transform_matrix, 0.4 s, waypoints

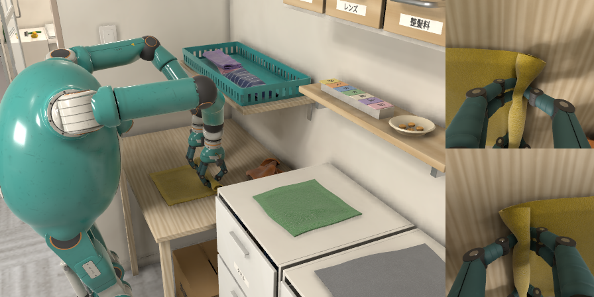R 452 -34 21, -5 3 -100, -100 1 5, 7, tips 0 -11 141, 12 14 143, -12 13 143. L 456 100 22, -6 -4 -100, 100 0 -6, 5, tips 0 10 142, 12 -11 144, -12 -13 144. Base. Camera -68 -1414 868, 34 83 -43, 92 -39 -3
right matrix: -0.012 -0.999 -0.049 0.452 -1.000 0.011 0.027 -0.034 -0.026 0.050 -0.998 0.021; gripper: 0.007; thumb: 0.000 -0.011 0.141; index: 0.012 0.014 0.143; middle: -0.012 0.013 0.143
left matrix: 0.000 0.998 -0.056 0.456 0.999 -0.002 -0.037 0.100 -0.037 -0.056 -0.998 0.022; gripper: 0.005; thumb: 0.000 0.010 0.142; index: 0.012 -0.011 0.144; middle: -0.012 -0.013 0.144
base: 0.000 0.000 0.000

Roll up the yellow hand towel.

right matrix: -0.011 -0.999 -0.037 0.448 -1.000 0.010 0.028 -0.034 -0.027 0.037 -0.999 0.021; gripper: 0.000; thumb: 0.000 -0.004 0.139; index: 0.012 0.006 0.143; middle: -0.012 0.005 0.142
left matrix: 0.001 0.999 -0.038 0.451 0.999 -0.002 -0.036 0.100 -0.036 -0.038 -0.999 0.023; gripper: 0.000; thumb: 0.000 0.001 0.139; index: 0.012 -0.004 0.142; middle: -0.012 -0.004 0.142
